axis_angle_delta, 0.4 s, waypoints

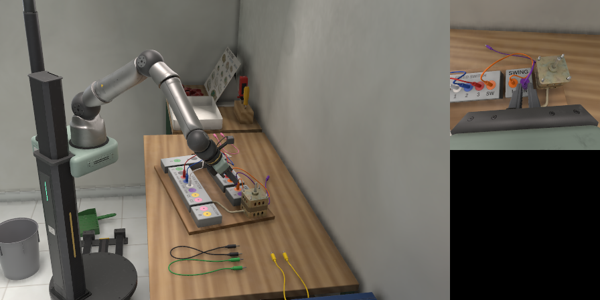R 196 -664 982, 56 -32 -77, -50 -87 0, 11. Base. Camera -995 -1537 1805, 71 55 -43, 63 -77 5

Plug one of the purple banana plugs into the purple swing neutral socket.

position: 0.1 0.0 -3.2; rotation: 0.53 0.11 0.84 0.1; gripper: 0.0
base: 0.0 0.0 0.0
